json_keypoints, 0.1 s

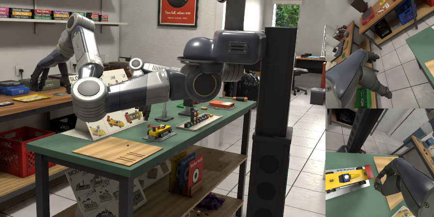R 443 -286 100, -2 3 -100, -63 78 4, 3, tips 15 34 124, 16 59 125, 7 45 62, -10 42 56, -22 42 51. L 585 175 276, 0 0 -100, -100 0 0, 96, tips 15 12 123, 21 -106 124, 4 -106 125, -13 -107 122, -28 -104 102. Base. Camera -180 1237 499, 33 -92 -21, -94 -34 4
{"right": {"points": [445.2, -289.8, 220.1, 449.8, -295.3, 99.8, 435.6, -277.6, 100.6], "thumb": [15.1, 34.4, 124.0], "index": [15.8, 59.0, 125.1], "middle": [6.7, 45.2, 62.5], "ring": [-10.1, 42.5, 56.0], "little": [-21.8, 41.5, 51.3]}, "left": {"points": [585.5, 175.3, 395.6, 527.2, 175.4, 275.7, 643.2, 175.3, 275.4], "thumb": [15.1, 12.0, 123.1], "index": [21.1, -105.7, 124.2], "middle": [4.0, -106.2, 125.3], "ring": [-12.5, -106.9, 121.5], "little": [-28.1, -104.4, 102.2]}, "base": [0.0, 0.0, 0.000]}

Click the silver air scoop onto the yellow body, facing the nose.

{"right": {"points": [427.2, -322.6, 220.5, 431.4, -326.0, 100.2, 415.5, -313.9, 100.9], "thumb": [16.1, 47.5, 119.8], "index": [17.8, 46.7, 121.1], "middle": [6.7, 45.2, 62.3], "ring": [-10.3, 42.7, 55.7], "little": [-21.3, 41.1, 51.7]}, "left": {"points": [585.4, 175.5, 395.6, 527.2, 175.5, 275.7, 643.2, 175.5, 275.5]}}
